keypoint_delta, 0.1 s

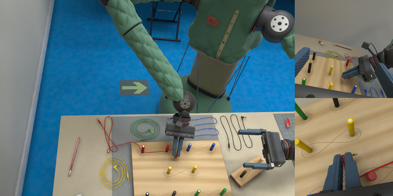R 214 1059 539, -6 72 -69, -100 -1 9, 6. L 412 871 473, -100 7 3, 2 -6 100, 110. Camera 1122, 7 79 60, 100 -9 0

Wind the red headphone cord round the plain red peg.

R506499537496501501507501500 L500499501500500499501500499
